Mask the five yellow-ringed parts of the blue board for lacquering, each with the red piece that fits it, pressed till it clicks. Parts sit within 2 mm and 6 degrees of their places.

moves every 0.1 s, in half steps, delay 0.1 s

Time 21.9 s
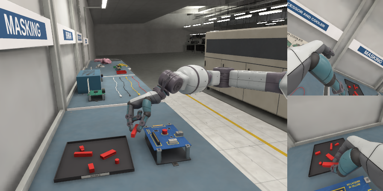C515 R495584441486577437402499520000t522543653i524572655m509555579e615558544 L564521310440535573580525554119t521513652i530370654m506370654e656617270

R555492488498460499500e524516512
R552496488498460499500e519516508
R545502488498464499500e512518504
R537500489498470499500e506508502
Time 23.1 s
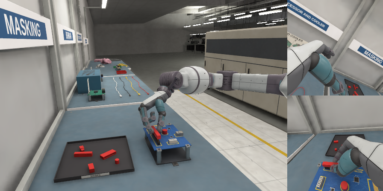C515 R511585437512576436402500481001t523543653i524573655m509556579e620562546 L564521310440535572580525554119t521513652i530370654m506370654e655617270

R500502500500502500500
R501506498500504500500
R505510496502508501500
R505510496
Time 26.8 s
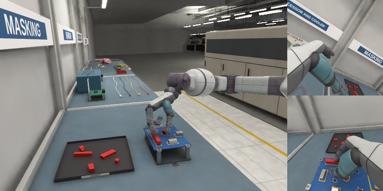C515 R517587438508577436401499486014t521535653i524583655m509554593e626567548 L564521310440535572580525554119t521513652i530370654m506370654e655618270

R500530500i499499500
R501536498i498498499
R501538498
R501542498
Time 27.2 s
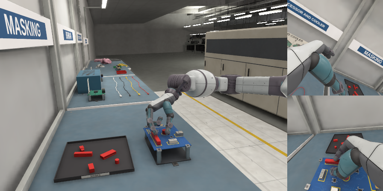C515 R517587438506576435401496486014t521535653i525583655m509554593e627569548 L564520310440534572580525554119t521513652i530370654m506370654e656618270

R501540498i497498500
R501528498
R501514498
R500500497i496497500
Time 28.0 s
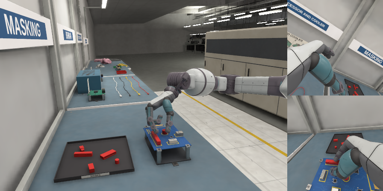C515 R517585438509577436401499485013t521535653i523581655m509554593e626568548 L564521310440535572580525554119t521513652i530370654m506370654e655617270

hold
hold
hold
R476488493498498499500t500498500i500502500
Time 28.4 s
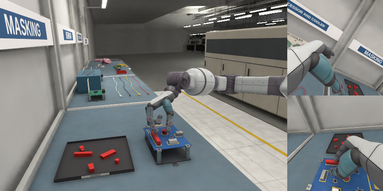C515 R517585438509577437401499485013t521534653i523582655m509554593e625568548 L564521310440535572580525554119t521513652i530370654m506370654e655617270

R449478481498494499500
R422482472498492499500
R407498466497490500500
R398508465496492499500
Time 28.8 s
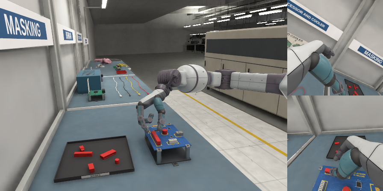C515 R504582433514575436402500479016t521533654i523583655m509554593e612555543 L564521310440535572580525554119t521513652i530370654m506370654e655617270

R398514465496492499500
R398516465497492500500
R399520463497492500500
R399522463497494500500
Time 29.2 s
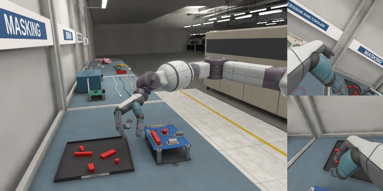C515 R483585425519573435404501472016t521533653i523583655m509554593e594537529 L564521310440535572580525554119t521513652i530370654m506370654e655617270

R400526461497494500500
R400530461497494500500
R406532460497492500500
R416534463497492500500e430532412 Le502500501
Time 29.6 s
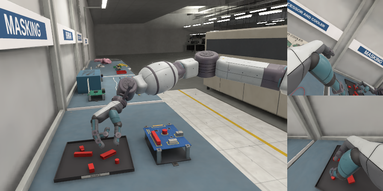C515 R466590418523572435405501468016t521533653i523583655m509554593e580533515 L564521310440535572580525554119t521513652i530370654m506370654e655617270

R431534466497494500500e444548424
R452538474497496500500e459552444
R471534482
R487524491
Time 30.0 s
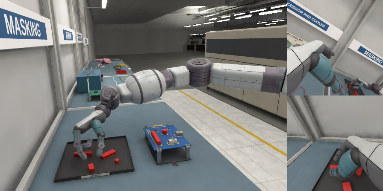C515 R453597412527571435407500463016t521533653i523583655m509554593e567541499 L563521310440535572580525554119t521513652i530370654m506370654e656617270

hold
hold
hold
R502512497
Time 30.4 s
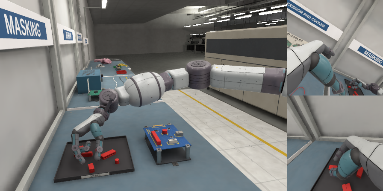C515 R452598411526571434407500463016t521533653i523583655m509554593e566543497 L564521310440535572580525554119t521513652i530370654m506370654e656617270

R506522492
R507526490
R504520491t500503500i500497500
R503514492t500506500i500494500
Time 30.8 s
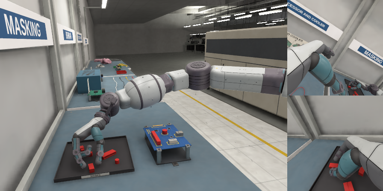C515 R453602410526571434407500463016t521533653i523583655m509554593e566545497 L563521310440535572580525554119t521513652i530370654m506370654e656617270

R502512494t500506500i500494500
R502508497t500506500i501494500
Rt500505500i501494500
Rt499505500i501494500
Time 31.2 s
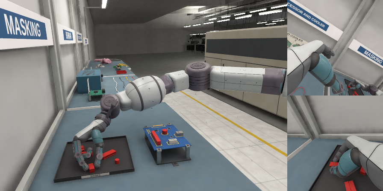C515 R454604409526571434407500463005t523540654i524575655m509554593e566545497 L564521310440535572580525554119t521513652i530370654m506370654e656617270

Rt499502499i500498499
Rt499506498i501494498m500500498
Rt500510496i502490496m500499496
R500500500500498500500t500513496i502488496
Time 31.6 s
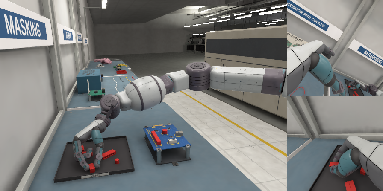C515 R454604408526571434407500463003t523541653i524573655m509554591e566545497 L564521310440535572580525554119t521513652i530370654m506370654e656617270

R506480502500492500500m500500496
R515458503500484500500t500510497i501491497m500500496
R534442507500474500500t501509498i501492498m500500496
R550440513500466500500t501508498i501493498m500500496
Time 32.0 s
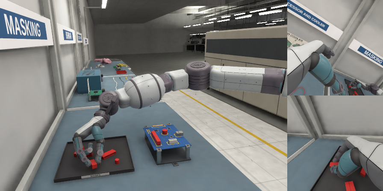C515 R456599409531571436410500456002t521541653i524573655m509554587e566544496 L563521310440535572580525554119t521513652i530370654m506370654e656617270

R560446515500460500500t501509498i501492498m500500496
R566454517500458497500t501510498i501490497m500500496
R571460518500458497500t502511497i502489496m500500496
R573466517500458497500i502488496m500501497
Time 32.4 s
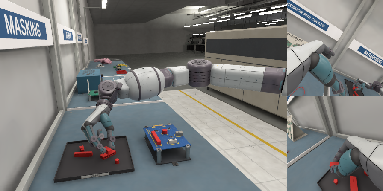C515 R469588413546571447425500434002t522542653i524574655m509554582e567542498 L564521310440535572580525554119t521513652i530370654m506370654e656617270

R576472517501458498500
R576476517501458498500m500502499
R578478518500458497500
R579484517500458497500
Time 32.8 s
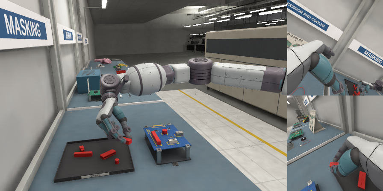C515 R485583417559571462446500416003t522541653i524573655m509556579e568540500 L564521310440535573580525554119t521513652i530370654m506370654e656617270

R579488517500458497500
R579490517500458497500
R579494517501456498500
R579498517501456498500
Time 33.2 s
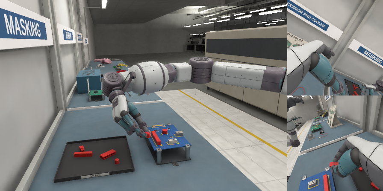C515 R504580422568571483476500403003t522541653i524573655m509556579e570539503 L564521310440535573580525554119t521513652i530370654m506370654e656617270

R577504515501458498500
R574510516500460497500
R567514513500462497500
R556518510501466498500
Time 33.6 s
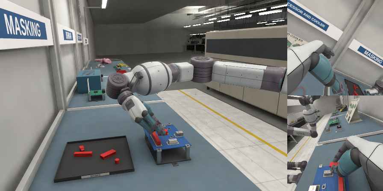C515 R519581426571571502504499400003t522541653i524573655m509556579e572539505 L564521310440535573580525554119t521513652i530370654m506370654e656617270

R540520506501474498500
R527522504501482498500
R513516502t502510497i501491497
Rt502506499i501494499
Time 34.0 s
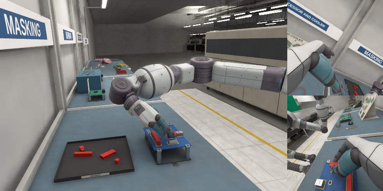C515 R525585427570571512517500401003t522541653i524573655m509556579e571539505 L564521310440535572580525554119t521513652i530370654m506370654e656617270

Rt502505499i501496499m500499501
Rt501505499i501495499m500499502
hold
R499504502501500498500
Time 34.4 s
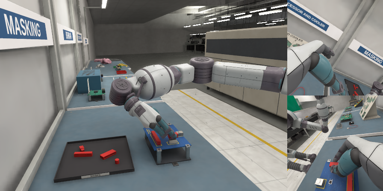C515 R525585427570570512517500401003t523541653i524574655m509555580e571539505 L564521310440535572580525554119t521513652i530370654m506370654e656617270

R498510503501502498500
R499512502
R500510500e499514502
R500506500e497508498
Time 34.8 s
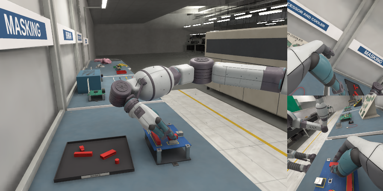C515 R525587428571570512516500401003t523541653i524574655m509555581e571540505 L564521310440535572580525554119t521513652i530370654m506370654e656617270

R500508500e497504498
R500506500498500499500e498502499
R502514501e500508500
R500512500
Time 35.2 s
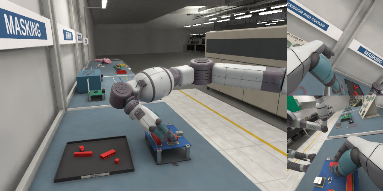C515 R525589428571569512516500401003t523541653i524574655m509555581e571541505 L564521310440535572580525554119t521514652i530370654m506370654e656617270

R500510500
hold
hold
Rt500506498i500493498
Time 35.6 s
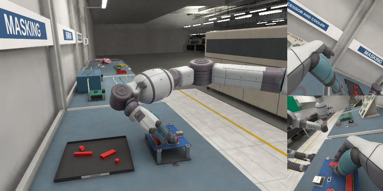C515 R525590428571569511516500401003t523541653i524574655m509555581e571542505 L564521310440535572580525554119t521514652i530370654m506370654e656617270

Rt500505498i500494498m500500501
Rt500504499i500495499
Rt500501500i500499500m500500499
Rt500500501i500501500m500500499
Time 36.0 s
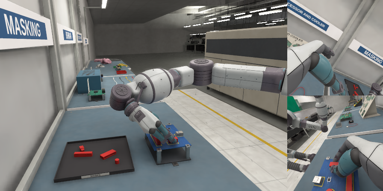C515 R525590427571569512516500401003t523541653i524574655m509555581e571542505 L564521310440535572580525554119t521514652i530370654m506370654e656617270

Rt500499500
Ri500501500
Rt500499500i500501500
Rt500497500i500503500
Rt500494500i500507500m500500502
Rt499496500i499505500
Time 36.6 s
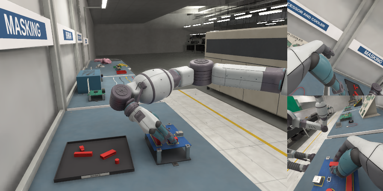C515 R525590428571569512516500401010t523537654i524579655m509555581e571542505 L564521310440535572580525554119t521514652i530370654m506370654e656617270

Rm500499509
Rm500499509
hold
hold
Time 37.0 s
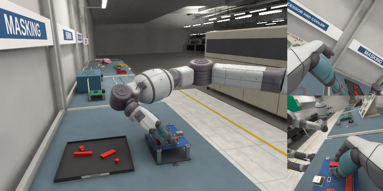C515 R525590428571569512516500401013t522535654i523582655m509554590e571542505 L564521310440535572580525554119t521514652i530370654m506370654e656617270

R498490503t500498500i500502500m500500503
R497480508
R496476517
R495480524
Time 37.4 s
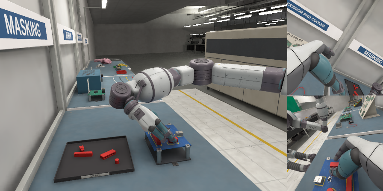C515 R524588429571569511516500401015t522533654i523584655m509554593e571541505 L564521310440535572580525554119t521514652i530370654m506370654e656617270

R494492530
R495504528
R496512519
R499516509i500499499
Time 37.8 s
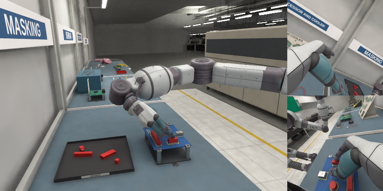C515 R523586434571569511516499401016t522533654i523584655m509554593e573541507 L564521310440535572580525554119t521514652i530370654m506370654e656617270

R499524502i499499499
R500530500
R499534502
R499538504504500501500i497504501
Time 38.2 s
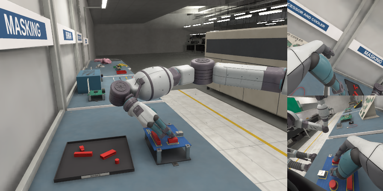C515 R523587434571569510516498401014t522533654i525580653m509554593e572542506 L564520310440534572580525554119t521514652i530370654m506370654e656617270

R498540506
Ri496506502
R500526507i495507503
R500512507i495508503
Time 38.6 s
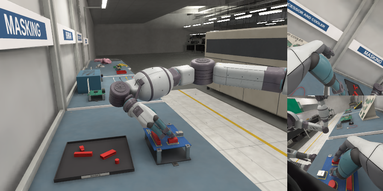C515 R523587434572569510516497401014t522533654i525580654m509554593e572542506 L565520310440534572580525554119t521514652i530370654m506370654e656617270

R499498504i494508502
R500490503i494507501
R500490500i495506500
R501492498i497501499
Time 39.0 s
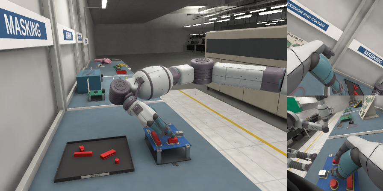C515 R523586435571569511516499401018t522533654i522588656m509554593e573540507 L563521310440535572580525554119t521514652i530370654m506370654e656617270

Ri500497499
Ri501496499
R497498500500502500500t500499500
R482484502500510500500t500496499i500502499
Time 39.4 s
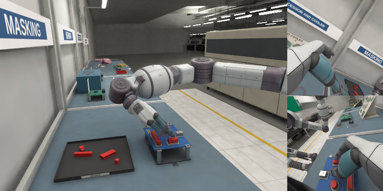C515 R523585434571569512516500401016t522533654i523585655m509554593e573540507 L564521310440535572580525554119t521514652i530370654m506370654e656617270

R463470503500520503500t500492500i499506500
R439466503499532504500t500490500i499509500
R422476503499538504500t500489500i499511500
R409488504499540504500t499489500i499511500e490502483
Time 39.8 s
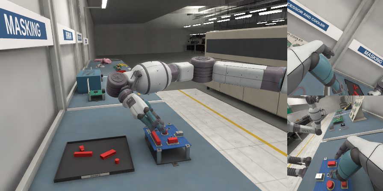C515 R514580434571571500500500400029t522524653i522592655m509554593e573539507 L564520310440535572580525554119t521514652i530370654m506370654e656617270

R403498505501540506500t500489500i500510500e482506477
R400508503501540506500
R400514503501540506500
R400522503503540507500
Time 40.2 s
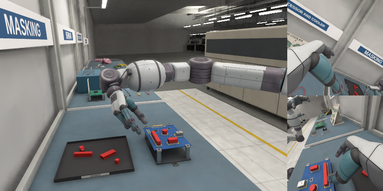C515 R492580434566572479469500405046t522512653i522604655m509554593e568539500 L563521310440535572580525554119t521514652i530370654m506370654e656617270

R400530503503542507500
R403538502503542507500
R408546501504540505500
R418550498504536505500
